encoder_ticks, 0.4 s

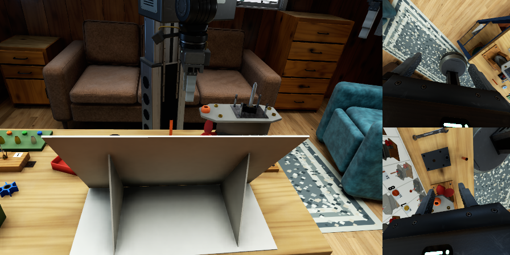R joints 105 40 -115 127 -71 0 115, 420 -267 208, -1 0 -100, -86 51 0, 55. L joints 123 22 -129 78 -72 35 141, 608 281 368, 0 0 -100, 0 -100 0, 110. Torso joints 814. Base. Camera 899 -651 484, -64 55 -54, 60 79 8
3238,2507,742,3499,1237,2048,3357,55,3447,2300,576,2935,1234,2444,3651,110,814,0,0,2048

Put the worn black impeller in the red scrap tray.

3295,2351,741,3323,1263,2169,3343,55,3447,2300,576,2935,1235,2444,3651,110,814,0,0,2048
